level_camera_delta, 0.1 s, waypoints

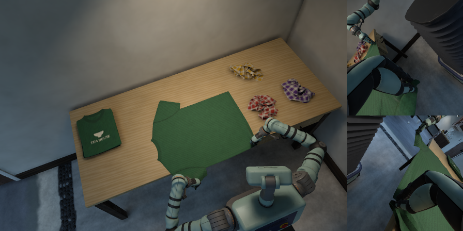R 397 1559 670, 0 100 0, -93 0 -36, 0, tips 12 29 105, 18 41 105, 7 42 106. L -4 1558 397, 1 100 0, -93 1 -36, 0, tips 12 -30 106, 18 -43 106, 2 -43 106. Base. Camera 2394, -8 86 50, 100 9 0

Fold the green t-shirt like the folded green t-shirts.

R495480515500500500501t505533483i498481490m498490494 L490440530500500500499t505464482i497522488m502513493 B500499500
